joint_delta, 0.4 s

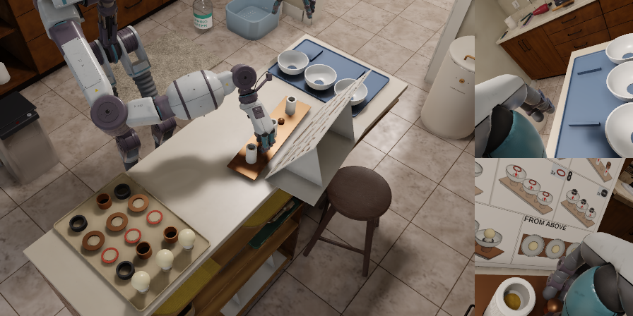R joints 84 9 -73 89 26 -95 81, 758 158 44, -1 2 -100, 98 -22 -2, 17, tips 21 39 153, 34 75 154, 8 77 154. L joints 116 119 -93 137 56 -76 67, 382 612 194, 0 0 -100, -70 -71 0, 119, tips 22 14 152, 34 -130 153, 9 -130 155. Torso joints 490. Camera 1557 -552 1267, -50 38 -78, 60 80 0

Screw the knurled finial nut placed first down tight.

R521565477531600695244504t500498499i500502500m501503500 L500501499499500502499500t500500500i499501500m500500500
